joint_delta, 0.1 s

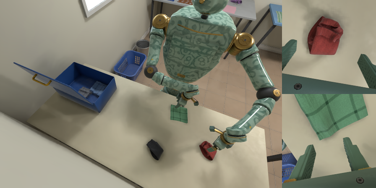R joints 60 -4 -94 87 99 -123 45, 311 51 100, 0 -21 -98, 100 1 0, 50. L joints 63 48 -73 78 100 -95 -59, 506 340 125, -1 -1 -100, -90 44 0, 108. Torso joints 410. Base. Camera 880 -7 960, -51 -22 -83, -42 91 1

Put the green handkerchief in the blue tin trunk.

R456459497445432521434500 L483472506442472533424500 B500500500
